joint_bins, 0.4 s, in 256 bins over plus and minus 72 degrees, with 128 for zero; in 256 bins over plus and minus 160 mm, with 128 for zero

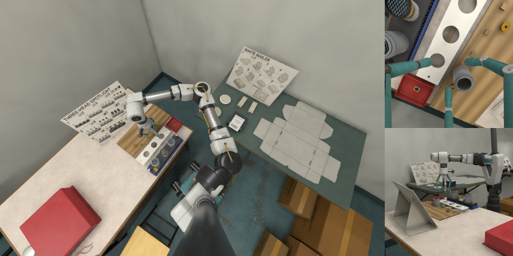R joints 101 32 -88 94 -86 94 -127, 538 -53 132, -1 0 -100, 99 15 -1, 68, tips 0 -40 199, 34 20 199, -35 20 199. Torso joints 250. Base. Camera 132 -45 987, 25 -25 -93, -70 -71 0

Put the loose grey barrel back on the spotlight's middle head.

124 125 127 114 124 125 117 99 128 128 128 128 128 128 128 128 128 128 128 128 128
